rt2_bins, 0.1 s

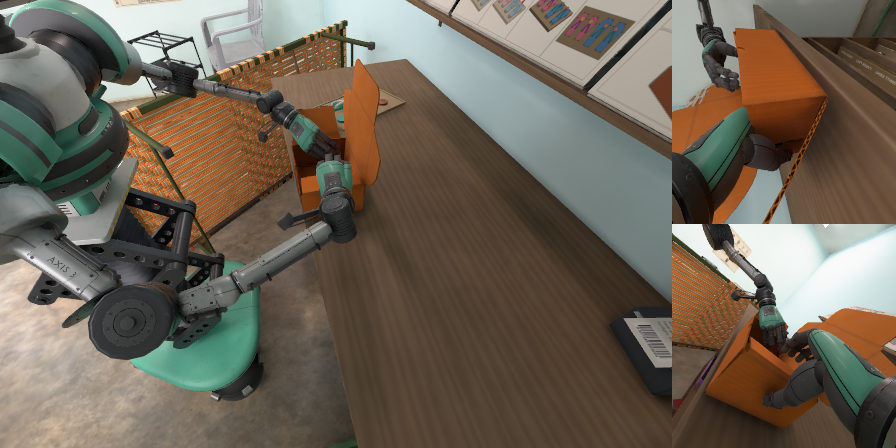R 553 -67 885, 15 60 -79, 1 80 60, 74, tips 18 1 125, 21 89 125, 4 90 125, -12 86 122, -28 89 109. L 586 132 836, 77 1 -64, -4 100 -3, 0, tips 13 -37 124, 21 -49 118, 6 -51 115, -12 -81 122, -27 -82 110. Base. Camera 476 -617 1369, 10 66 -75, 98 -20 -4

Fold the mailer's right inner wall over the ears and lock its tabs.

0 128 128 128 128 128 128 62 128 128 128 128 128 128 128 128 128 128 128 128 128 128 128 128 128 128 128 128 128 255 128 128 128 128 128 128 128 128 128 128 128 128 128 128 128 128 128 128
